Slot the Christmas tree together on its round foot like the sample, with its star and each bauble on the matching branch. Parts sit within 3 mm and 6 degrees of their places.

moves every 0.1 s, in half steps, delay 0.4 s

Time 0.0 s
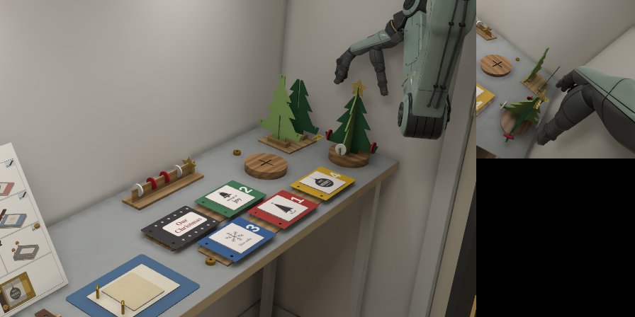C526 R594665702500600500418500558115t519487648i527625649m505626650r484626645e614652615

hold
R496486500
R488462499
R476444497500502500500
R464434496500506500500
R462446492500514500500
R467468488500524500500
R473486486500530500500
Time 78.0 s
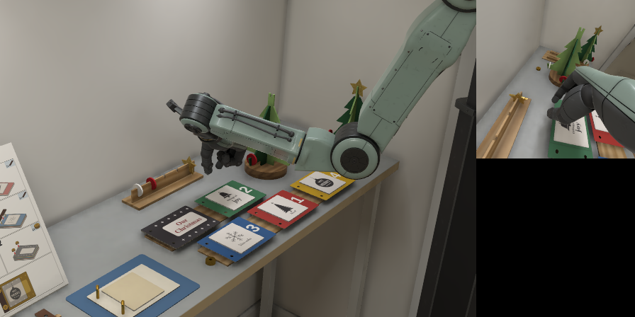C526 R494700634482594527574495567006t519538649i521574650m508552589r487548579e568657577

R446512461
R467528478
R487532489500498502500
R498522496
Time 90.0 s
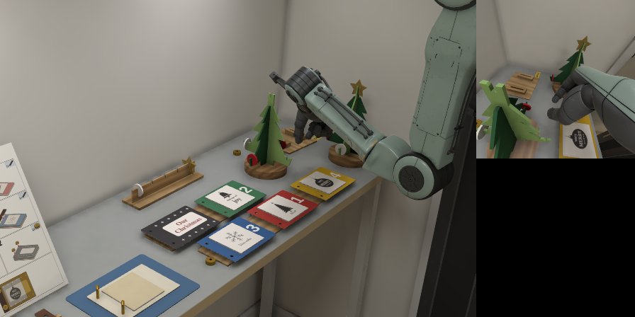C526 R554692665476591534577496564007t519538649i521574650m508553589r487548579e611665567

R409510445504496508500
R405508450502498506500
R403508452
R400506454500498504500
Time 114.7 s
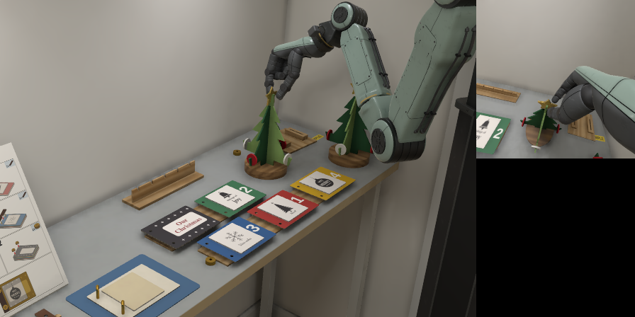C526 R534662672471593477433498575006t520539649i521574650m508553583r486550575e598660600

R519456523m500501502
R521450525
R520448527
R519452525
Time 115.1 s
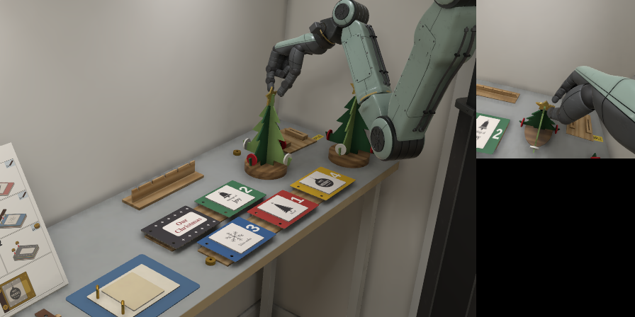C526 R535659674471593477433498575005t520539649i521574650m508551588r486548579e597659601

R517458521
R511470515
hold
R502498500
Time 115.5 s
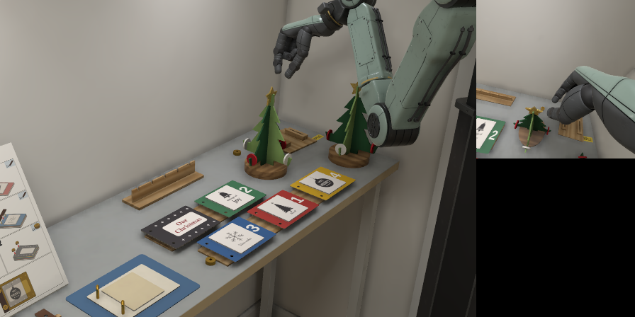C526 R539648680471593477434498575006t520539649i521574650m508552590r487548580e597656611

hold
R500500500
hold
hold
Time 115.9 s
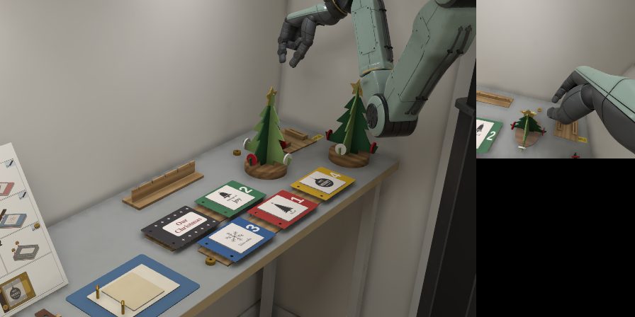C526 R541643682471593477433498575006t520539649i521574650m508552590r487548580e596653617

hold
R494502474t500497500i500502500
R489504445t499494500i499506500
R490502425t500491500i499509500
R493498417t500489500i499511500
R494496426t500489500i499511500
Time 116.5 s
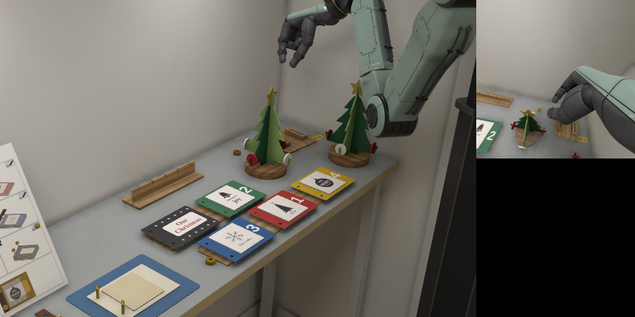C526 R541643682471593477434498575006t520539649i521574650m508552590r487548580e596653615

R497498444t500489500i499511500
R500500470t500489500i499511500
R499500490t500488500i500511500
Rt500491500i500509500
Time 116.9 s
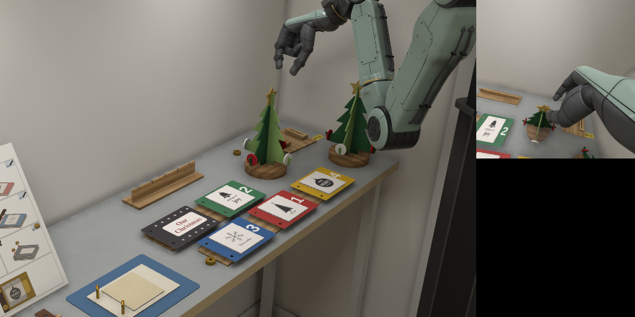C526 R539644665471593477434498575021t519528649i520584650m508553590r487548580e597658605

hold
Ri500502499
R493498490
R480498471
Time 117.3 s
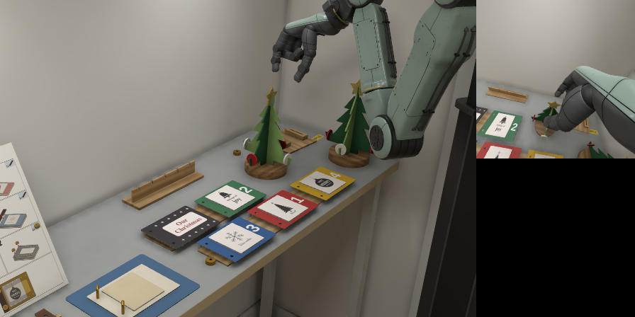C526 R539643660471593477434498575042t519514649i519598651m508552590r487548580e597659602

R467500452
R454500435
R450500429
R452500431
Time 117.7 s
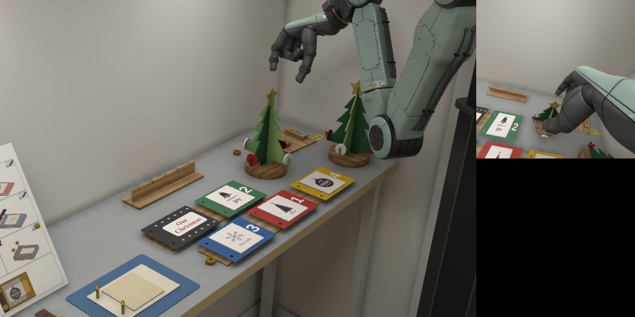C526 R538643658471593477434498575047t519511649i519602650m508552590r487548580e596659601

R459500442
R467500452
R478500469
R491498487
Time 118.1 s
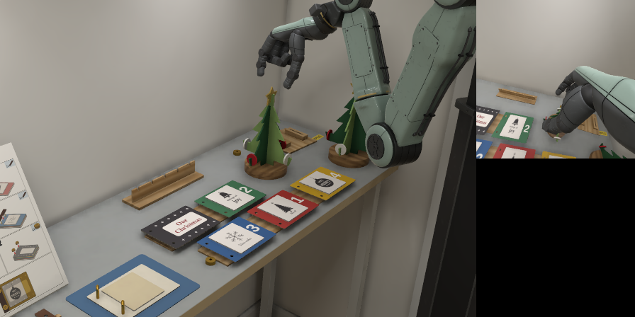C526 R528643644471593477434498575047t519511649i519602650m508552590r487548580e594661593

R498500498
hold
hold
hold
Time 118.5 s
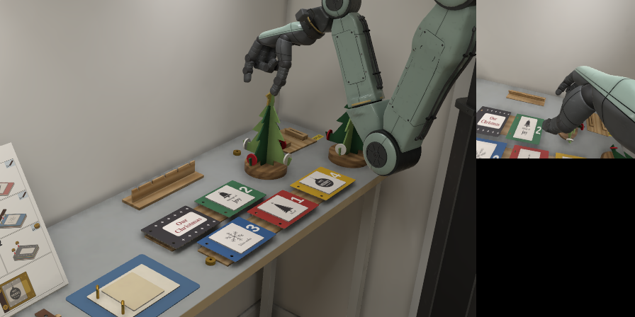C526 R521643635471593477434498575047t519511649i519602650m508552590r487548580e593662589

hold
hold
hold
hold
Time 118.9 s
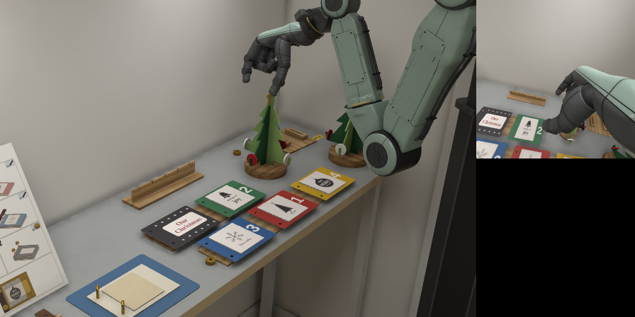C526 R521643635471593477433498575047t519511649i519602650m508552590r487548580e593662589

hold
hold
hold
hold
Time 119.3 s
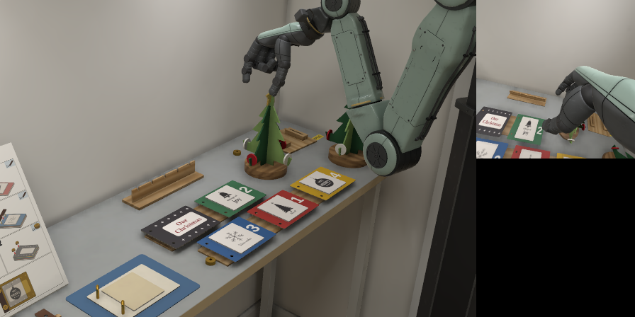C526 R521643635471593477433498575047t519511649i519602650m508552590r487548580e593662589

hold
hold
hold
hold
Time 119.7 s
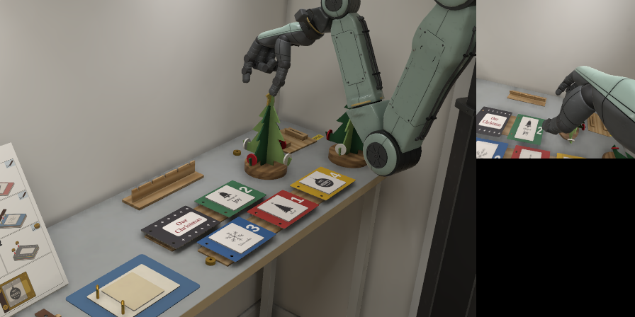C526 R521643635471593477433498575047t519511649i519602650m508552590r487548580e593662589

done
